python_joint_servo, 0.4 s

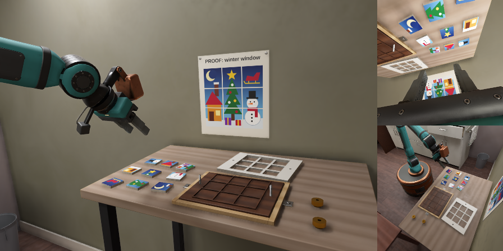R joints 25 -4 110 17 30 -24, 715 -268 173, 70 -16 -70, 22 97 0, 55. Camera 93 -699 326, 90 39 -20, 39 -92 -6
arm.servo_j([0.436, -0.065, 1.911, 0.304, 0.521, -0.415])
arm.gripper.move(0.055)

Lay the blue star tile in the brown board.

arm.servo_j([0.373, 0.044, 1.922, 0.271, 0.437, -0.371])
